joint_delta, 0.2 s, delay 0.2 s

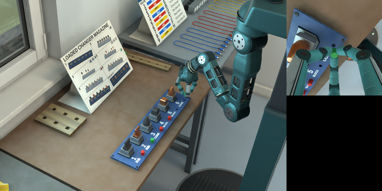R joints 26 -10 136 18 -89 158, 337 -88 55, 0 0 -100, -100 -4 0, 10, tips 0 -13 151, 11 7 151, -12 7 151. Torso joints 617. Base. Camera -219 1344 1264, 38 -68 -63, -85 -52 5

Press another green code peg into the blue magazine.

R498494493499511500490t500512494i484490490m516491490 B500500500
